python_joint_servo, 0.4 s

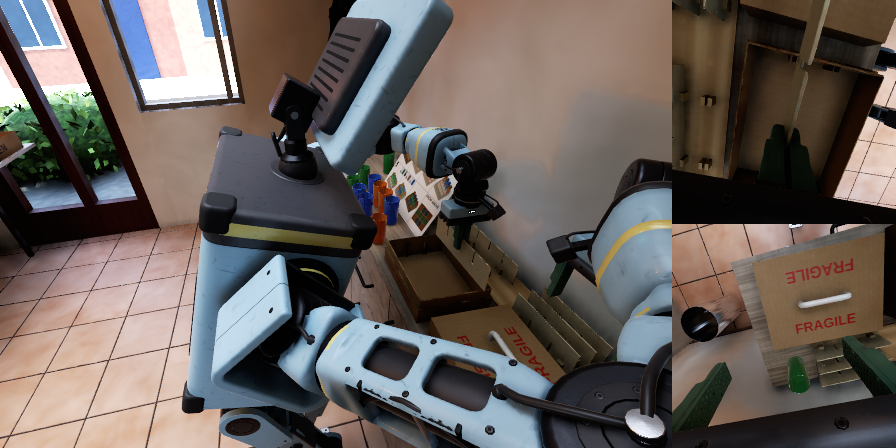R joints 149 54 -113 103 115 -95 46, 448 -302 298, 0 1 -100, 1 100 1, 110. L joints 118 21 -92 96 -81 88 -17, 468 46 176, 0 -5 -100, -100 3 0, 2. Torso joints 468. Base. Camera 33 -536 689, 16 82 -56, 98 -21 -3
right.servo_j([2.609, 0.935, -1.970, 1.794, 2.016, -1.660, 0.806])
right.gripper.move(0.110)
left.servo_j([2.056, 0.370, -1.609, 1.677, -1.405, 1.528, -0.294])
left.gripper.move(0.002)
torso.move(0.468)
base.move(0.000, 0.000, 0.000)

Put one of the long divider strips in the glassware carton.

left.servo_j([1.997, 0.514, -1.627, 1.759, -1.456, 1.474, -0.357])
left.gripper.move(0.000)
